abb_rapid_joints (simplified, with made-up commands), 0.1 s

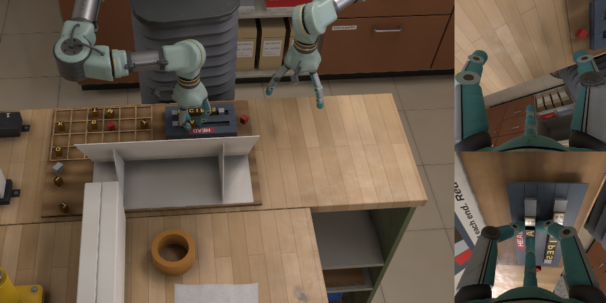R joints 81 21 -91 111 -137 107 92, 435 -37 897, 6 1 -100, -81 59 -4, 20, tips 0 -18 147, 15 9 146, -16 9 147. L joints 104 53 -103 115 -115 102 -60, 443 261 990, 0 0 -100, 0 -100 0, 142, tips 0 82 147, 71 -41 147, -71 -41 147. Torso joints 375. Base. Camera 1572 -191 2214, -60 14 -78, 19 98 2
T_ROB_R: MoveAbsJ [81.1,20.9,-91.0,110.9,-137.0,107.2,92.2], v10, fine, tool0;
T_ROB_R: g_MoveTo 20.2;
T_ROB_R: Set_thumb [0.0,-18.4,146.8];
T_ROB_R: Set_index [15.5,8.8,146.5];
T_ROB_R: Set_middle [-15.7,9.3,146.7];
T_ROB_L: MoveAbsJ [103.9,52.6,-103.2,115.4,-115.1,102.0,-60.2], v10, fine, tool0;
T_ROB_L: g_MoveTo 142.1;
T_ROB_L: Set_thumb [0.0,82.0,146.6];
T_ROB_L: Set_index [71.1,-41.0,146.5];
T_ROB_L: Set_middle [-71.1,-41.0,146.5];
Set_torso [375.0];
Set_base [0.0,0.0,0.0];

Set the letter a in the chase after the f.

T_ROB_R: MoveAbsJ [81.1,21.8,-90.8,110.2,-135.1,107.5,90.4], v40, fine, tool0;
T_ROB_R: g_MoveTo 29.0;
T_ROB_R: Set_thumb [0.0,-23.4,146.8];
T_ROB_R: Set_index [20.5,10.8,146.5];
T_ROB_R: Set_middle [-19.7,11.3,146.7];
Set_base [0.2,0.0,0.0];
